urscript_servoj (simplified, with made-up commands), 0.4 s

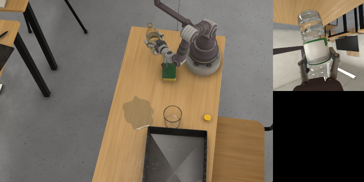R joints -15 46 -6 126 66 26 82, 161 -179 147, -22 -90 -37, 97 -18 -15, 61. Camera 827 681 1546, -27 -43 -86, -78 62 -6
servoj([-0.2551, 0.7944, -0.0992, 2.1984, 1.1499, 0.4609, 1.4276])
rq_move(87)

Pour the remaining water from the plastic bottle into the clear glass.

servoj([-0.4065, 0.8101, -0.0576, 2.2748, 1.1655, 0.1631, 1.2383])
rq_move(92)
